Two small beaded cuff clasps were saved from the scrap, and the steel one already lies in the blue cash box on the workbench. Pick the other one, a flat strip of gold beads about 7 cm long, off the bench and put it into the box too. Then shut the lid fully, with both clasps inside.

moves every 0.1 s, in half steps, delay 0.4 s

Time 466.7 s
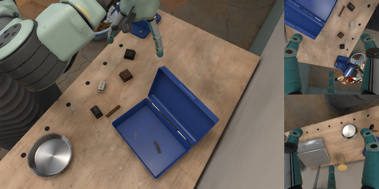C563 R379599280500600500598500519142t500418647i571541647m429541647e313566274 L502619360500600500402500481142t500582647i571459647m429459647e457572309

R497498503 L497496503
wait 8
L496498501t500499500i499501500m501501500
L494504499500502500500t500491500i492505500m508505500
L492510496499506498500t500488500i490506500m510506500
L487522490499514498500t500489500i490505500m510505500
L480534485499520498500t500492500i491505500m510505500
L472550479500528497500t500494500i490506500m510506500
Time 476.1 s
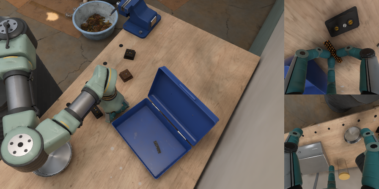C563 R379622280500600500598500519142t500418647i571541647m429541647e314588274 L478704336505600495432507573012t500521632i509494633m492494633e432635285

L497498503t500495498i496504496m505503497
L497496503
L498488501
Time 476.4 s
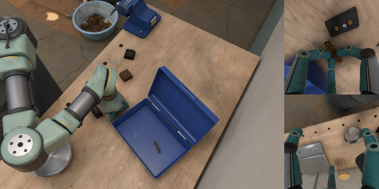C563 R379622280500600500598500519142t500418647i571541647m429541647e314588274 L478703336505600495432507573011t500521632i507495633m491494632e432635285

L498476501t500495498i496505496m504504497
L500458500500504500500
L503440497500510500500
L512424490500522500500
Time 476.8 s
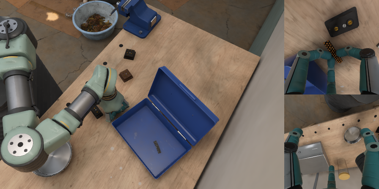C563 R379622280500600500598500519142t500418647i571541647m429541647e314588274 L478704336505600495432507573010t500521632i506494633m493494632e432635285

L522412482500536500500i497504497m503503498
L529416476500550500500
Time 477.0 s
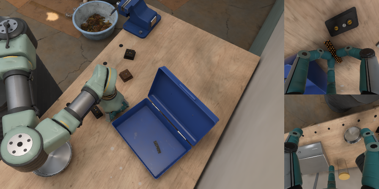C563 R379622280500600500598500519142t500418647i571541647m429541647e314588274 L478702336505600495432507573009t500521633i506495632m493494632e432634285

L535430473500558500500
L538454471500564500500e507438518
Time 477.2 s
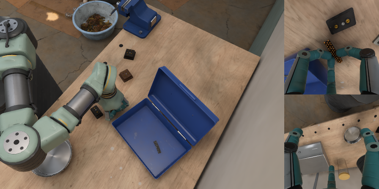C563 R379622280500600500598500519142t500418647i571541647m429541647e314588274 L478698336505600495433507574009t500521633i506495632m493494632e432630285

L541476468500566500500e510454515
L540492467500568500500
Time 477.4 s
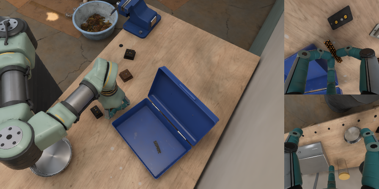C563 R379622280500600500598500519142t500418647i571541647m429541647e314588274 L479692334504600495440507580009t500521633i506495633m493494632e432623286

L540500467500568500500
L540502467499566498500
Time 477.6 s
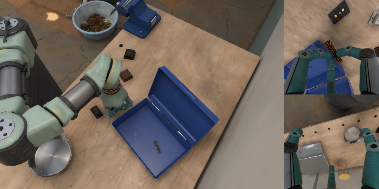C563 R379622280500600500598500519142t500418647i571541647m429541647e314588274 L482685332503600494454507588009t500521633i506494633m493494632e432616287

L541502468499568498500
L540500467499568498500
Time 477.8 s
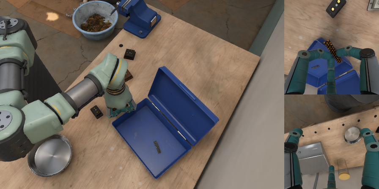C563 R379622280500600500598500519142t500418647i571541647m429541647e314588274 L486683329502600494471507595009t500521633i506494633m493494632e433611289

L540502467500568500500
L538502468500566500500
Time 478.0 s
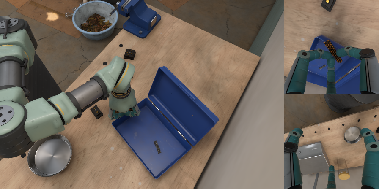C563 R379622280500600500598500519142t500418647i571541647m429541647e314588274 L489683327500600494490506599009t500521633i506494633m493494632e434609290

L537502469498562501500
L530500477499552498500
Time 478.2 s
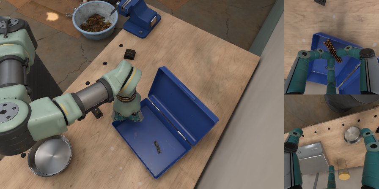C563 R379622280500600500598500519142t500418647i571541647m429541647e314588274 L493683324499600493509507599009t500521633i506494633m493494632e436608291

L522498482499538498500
L512498490499522498500
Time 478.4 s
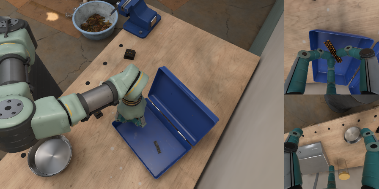C563 R379622280500600500598500519142t500418647i571541647m429541647e314588274 L496684321498600494529507596009t500521633i506494633m493494632e438606292

hold
hold
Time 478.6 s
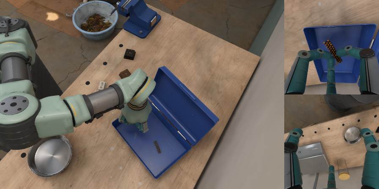C563 R379622280500600500598500519142t500418647i571541647m429541647e314588274 L500684318496600494546507589009t500521633i506494633m493494632e441605294

hold
L498506501
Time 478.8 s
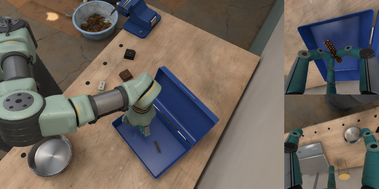C563 R379622280500600500598500519142t500418647i571541647m429541647e314588274 L502685316496600494557507582009t500521633i506494633m493494632e442605295

L497518503e506514498
L497538503e508528494
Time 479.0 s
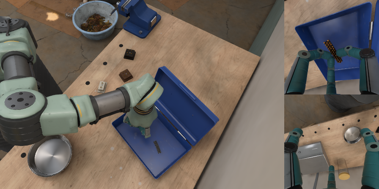C563 R379622280500600500598500519142t500418647i571541647m429541647e313588274 L503685315495600494561507579009t500521633i506494633m493494632e443605295

L497554503e511540491
L498566501
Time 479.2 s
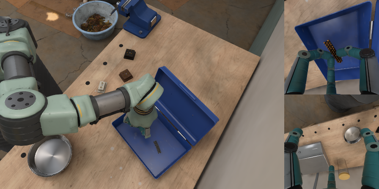C563 R379622280500600500598500519142t500418647i571541647m429541647e313588274 L503685315496600494561507579009t500521633i506494633m493494632e443605295

L498566501
L498556501
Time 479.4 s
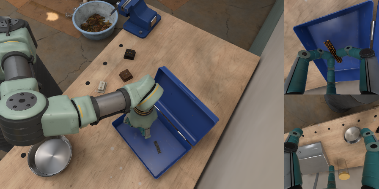C563 R379622280500600500598500519142t500418647i571541647m429541647e313588274 L503687315496600494561507579009t500521633i506494633m493494632e443605295

L497540503499502498500
L496522501
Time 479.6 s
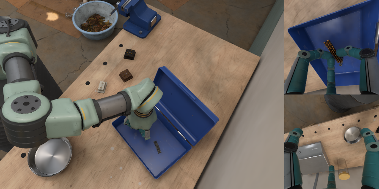C563 R379622280500600500598500519142t500418647i571541647m429541647e314588274 L503691315495600494561507579009t500521633i506494633m493494632e444608294

L496512501
hold
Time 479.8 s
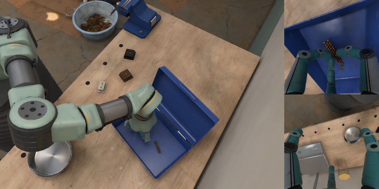C563 R379622280500600500598500519142t500418647i571541647m429541647e314588274 L503697315495600494561507579009t500521633i506494633m493494632e445612293

L498500501
hold
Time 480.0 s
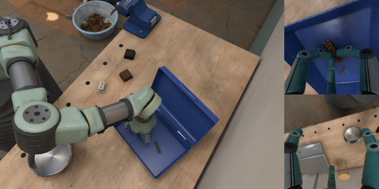C563 R379622280500600500598500519142t500418647i571541647m429541647e314588274 L503701315496600494561507579009t500521633i506494633m493494632e446615293

hold
L498496504t500496498i499503497m501502498
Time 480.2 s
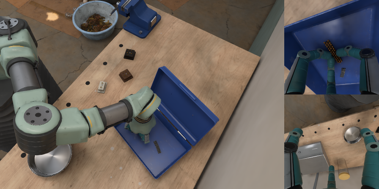C563 R379622280500600500598500519142t500418647i571541647m429541647e313588274 L503702315496600494561507579009t500521633i506494633m493494632e446616293

L498494504t500499499i505499499m495499499
L499494506t500502500i512495500m488495500
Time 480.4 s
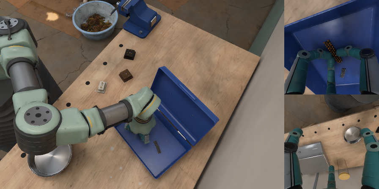C563 R379622280500600500598500519142t500418647i571541647m429541647e313588274 L503702315496600494561507579009t500521633i506494633m493494632e446617293

L501492504t500504500i513494500m487494501
L500488503i511495501m490495501
L498482501t500502500i505497501
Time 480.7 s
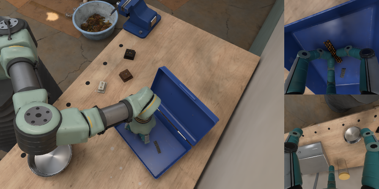C563 R379622280500600500598500519142t500418647i571541647m429541647e313588274 L503702315496600494561507579009t500520633i506494632m493494632e446617293

L498460501
L497438503500504497500
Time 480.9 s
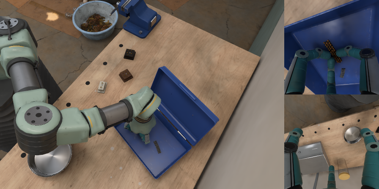C563 R379622280500600500598500519142t500418647i571541647m429541647e313588274 L503702316496600494561507579015t500521632i511493632m489493631e446617293

L495412509501512494500
L494396518498520488500
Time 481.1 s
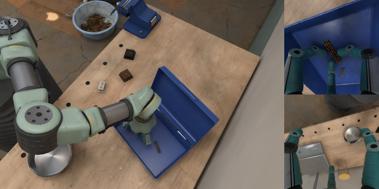C563 R379622280500600500598500519142t500418647i571541647m429541647e314588274 L503702316496600494561507579029t500524633i519489632m481489632e446616293

L493390532496532483500e472404526
L492392546494542477500
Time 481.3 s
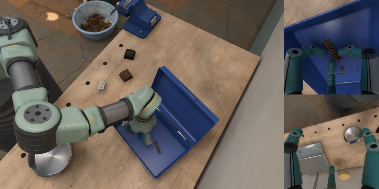C563 R379622280500600500598500519142t500418647i571541647m429541647e314588274 L503700316496600494561507579032t500524632i520488633m479488632e446615293

L491394557494552474500
L490396563494556471500
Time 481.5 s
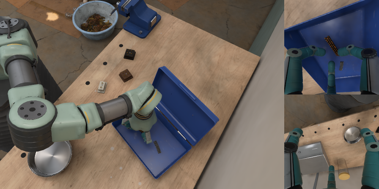C563 R379622280500600500598500519142t500418647i571541647m429541647e313588274 L503694316497600494563507577032t500524632i520488633m479488632e444610294

L491398565493558470500
L490400563493558470500
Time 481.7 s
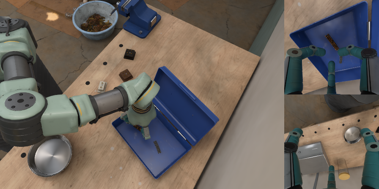C563 R379622280500600500598500519142t500418647i571541647m429541647e313588274 L503685318501600493569504572032t500524632i520488633m479488632e442603295

L490400566493558470500
L493400566494558468500
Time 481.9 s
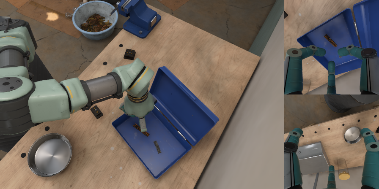C563 R379622280500600500598500519142t500418647i571541647m429541647e314588274 L503676322507599490578501562032t500524632i520488633m479488632e439593299

L502410571494556468500e482398619
L517424574494554471500e500412628
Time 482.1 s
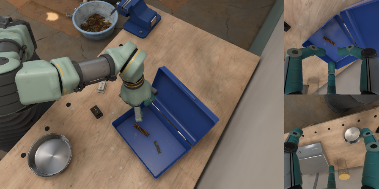C563 R379622280500600500598500519142t500418647i571541647m429541647e314588274 L502668327514598487587494548032t500524632i520488633m479488632e437584304

L542446582494548474500
L564466590495542478500e563466619
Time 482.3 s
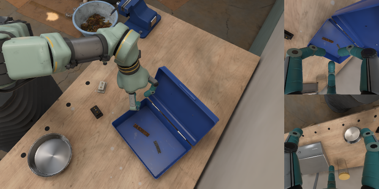C563 R379622280500600500598500519142t500418647i571541647m429541647e314588274 L502660332519596482593487533032t500524632i520488633m479488632e435574311

L578484591495534481500e586498590
L580494587497530484500e594522560
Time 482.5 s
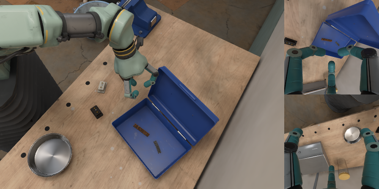C563 R379622280500600500598500519142t500418647i571541647m429541647e314588274 L502652337525594476596479518032t500524632i520488633m479488632e432565321

L565498568497522487500e578528537
L544496547499514490500e555524522
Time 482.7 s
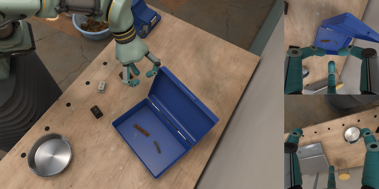C563 R378622280500600500598500519142t500418647i571541647m429541647e314588274 L505646344528591471596472504032t500524632i520488633m479488632e434558333

L520496525e529514510
L505494512500502497500e514508501
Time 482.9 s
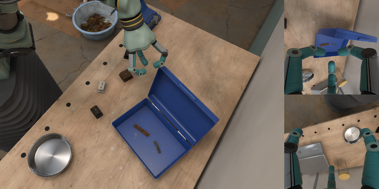C563 R379622281500600500598500519142t500418647i571541647m429541647e314588274 L511645351530589466594466494032t500524632i520488633m479488632e440557342

hold
hold
